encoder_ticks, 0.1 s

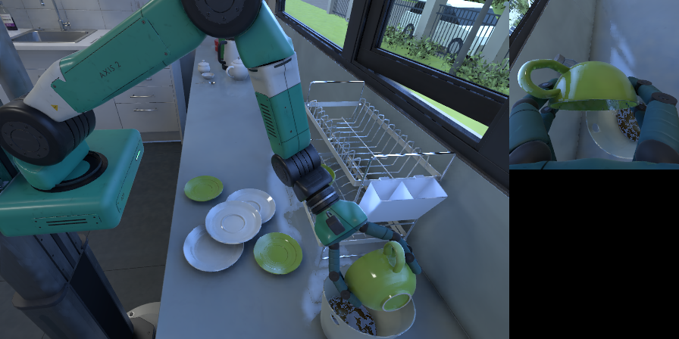R joints 10 51 110 -122 51 -63, 627 -267 227, 47 -75 -47, -78 -9 -62, 94, tips 18 -56 148, 18 53 147, -18 58 147, -18 -60 147. Torso joints 897. Camera 364 -480 648, 13 78 -61, 99 -14 4
2161,2632,3304,660,2624,1332,94,18,-56,148,18,53,147,-18,58,147,-18,-60,147,897

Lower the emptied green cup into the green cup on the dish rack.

2154,2640,3310,652,2655,1331,79,19,-45,149,18,27,146,-18,29,147,-17,-29,148,897
